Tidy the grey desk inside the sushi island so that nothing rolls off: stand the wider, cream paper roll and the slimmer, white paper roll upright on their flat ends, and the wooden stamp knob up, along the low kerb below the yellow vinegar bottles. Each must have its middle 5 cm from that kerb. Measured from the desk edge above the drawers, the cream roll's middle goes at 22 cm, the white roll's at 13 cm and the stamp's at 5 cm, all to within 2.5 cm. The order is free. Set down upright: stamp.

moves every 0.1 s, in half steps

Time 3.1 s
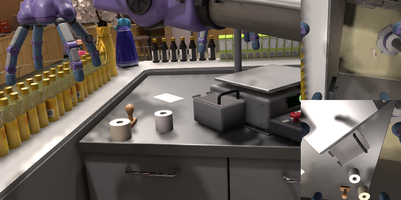C517 R557545535500600500422500437195t500390679i609500679m500609679r391500679 L441541462500600500578500563195t500610679i610500679m500390679r390500679

Rt500501500i498500500m500498500r502500500
Rt500502500i491500502m500491502r509500502
Ri480500505m500480505r520500505
Rt500503500i480500505m500480505r520500505
Rt500503500i480500504m500480504r520500504
Rt500504500i483500502m500480502r517500502
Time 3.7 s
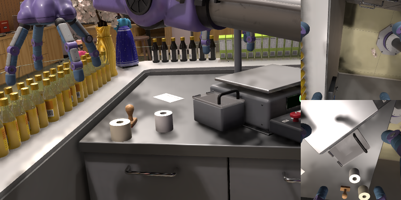C517 R557545535500600500422500437173t500395679i587500684m500587684r413500684 L441541462500600500578500563195t500610679i610500679m500390679r390500679

Rt500506500i487500500m500480501r513500500
Rt500507500i491500499m500480500r509500499
Rt500510500i493500499m500480499r507500499
Rt500512500i493500499m500480498r507500499
Rt500511500i493500499m500481497r507500499
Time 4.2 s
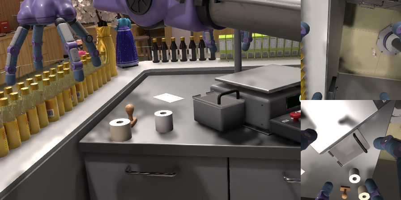C517 R557545535500600500422500437133t500406679i572500684m500559685r428500684 L441541462500600500578500563195t500610679i610500679m500390679r390500679

Ri494500498m500481496r506500498
Ri494500498m500481495r506500498
Ri495500498m500482494r505500498
R496500500500498502500i495500498m500482493r505500498
R482502501496494508500i495500498m500483492r505500498
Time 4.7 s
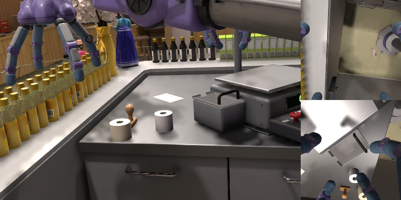C517 R557545535500600500422500437093t500415679i561500681m500527677r439500681 L441541462500600500578500563195t500610679i610500679m500390679r390500679

R464502502495488516500i496500498m500483491r504500498
R452502501491482523500m500484491
R446502499490480527500m500485489
R444504497490478527500m500486489
R442504494490478529500m500486488
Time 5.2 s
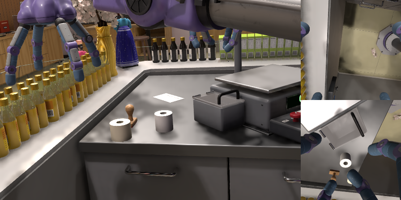C517 R544545534482598491435481427068t500415679i557500679m500502661r443500679 L441541462500600500578500563195t500610679i610500679m500390679r390500679

R439502492490478529500m500487488
R439502492490478531500m500488487
R439502492492480531500m500489486
R440502494492482533500m500490486
R438502496492482535500m500491486
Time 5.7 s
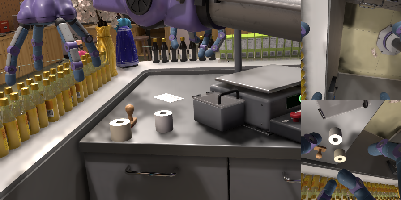C517 R530546531463590479455462419051t500415679i557500679m500485643r443500679 L441541462500600500578500563195t500610679i610500679m500390679r390500679

R436502498494482534500m500492485
R436504498494484534500m500492485
R438504498496486536500m500495487
R444508495496486536500m500498490
R449508493496488536500m500500493
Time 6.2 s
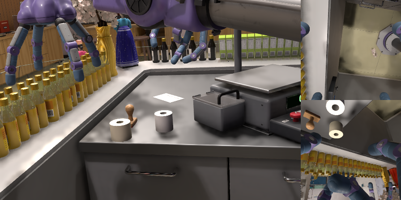C517 R512546530440572466485447416039t500415679i557500679m500474620r443500679 L441541462500600500578500563195t500610679i610500679m500390679r390500679

R453510489496488536500m500501494
R459510486496488538500
R465510486496490538500m500500497
R469508486496492538500
R475506487498494538500
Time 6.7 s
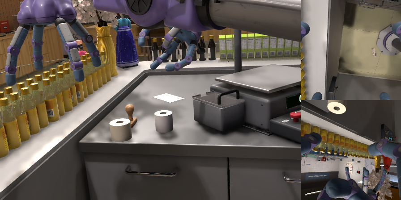C517 R502548526426551457509444418040t500415679i557500679m500474614r443500679 L441541462500600500578500563195t500610679i610500679m500390679r390500679

R479504489498498538500
R484502495500502538500
R486498501502506538500
R491498509502510536500
R493498514504514534500
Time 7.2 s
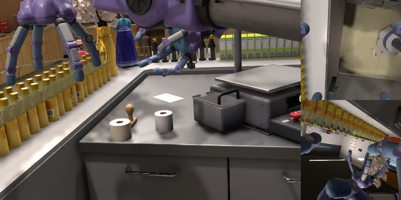C517 R496547525411521459527452417040t500415679i557500679m500474613r443500679 L441541462500600500578500563195t500610679i610500679m500390679r390500679

R497500518506520532500
R499498520506522530500
R505498518506524528500
R505500516508526526500
R509500509506528526500
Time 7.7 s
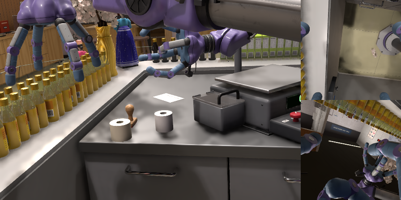C517 R496545531403498478521463409040t500415679i557500679m500474613r443500679 L441541462500600500578500563195t500610679i610500679m500390679r390500679

R506498504505530522500
R498492504507530516500
R488488507509530509500
R475490516512526497500
R466492528513520485500
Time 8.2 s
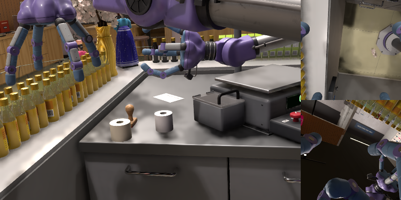C517 R494543534401488503501472404040t500415679i557500679m500474613r443500679 L441541462500600500578500563195t500610679i610500679m500390679r390500679

R466494532513510479500
R469496524511502479500
R473496524509498477500
R476494530506494474500
R480492531508492471500
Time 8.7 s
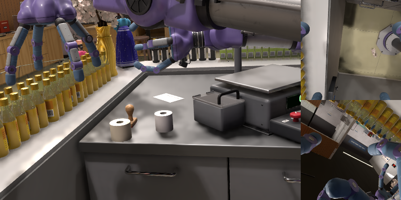C517 R487542540400505505494481402040t500415679i557500679m500474613r443500679 L441541462500600500578500563195t500610679i610500679m500390679r390500679

R488488529510488469500
R494484526510486467500
R501480524510482467500
R509478521512480469500
R515480515514478471500
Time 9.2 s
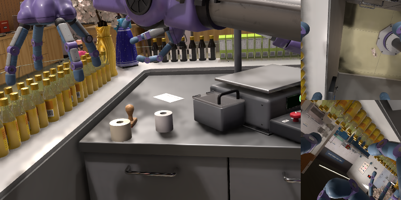C517 R485538547406534492505492400040t500415679i557500679m500474613r443500679 L441541462500600500578500563195t500610679i610500679m500390679r390500679

R517482511514478473500
R516484507515476475500
R514488507517476475500
R510496505519476475500
R506504506521476477500
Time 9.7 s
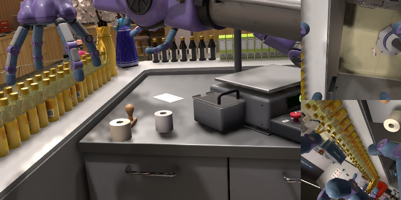C517 R490535548419556480526503403040t500415679i557500679m500474613r443500679 L441541462500600500578500563195t500610679i610500679m500390679r390500679

R498512506523478477500
R490520505523480475500
R478530499523482475500
R468538496524484472500
R457550489524488470500
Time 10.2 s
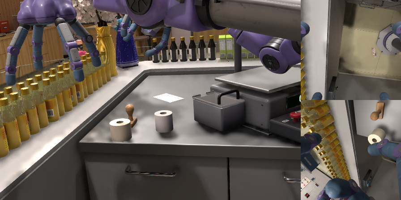C517 R487541549437575479545514412040t500415679i557500679m500474613r443500679 L441541462500600500578500563195t500610679i610500679m500390679r390500679

R451558481524490470500
R448564469526492472500
R450566461528492474500
R453568451531490476500
R459572446533490478500
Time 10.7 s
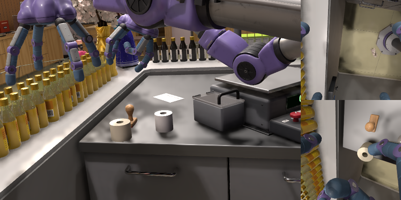C517 R474558541458591494557522421040t500415679i557500679m500474613r443500679 L441541462500600500578500563195t500610679i610500679m500390679r390500679

R466578438533490482500
R476584433533490486500
R488586433534490492500
R500582438534492496500
R511568449532492500500
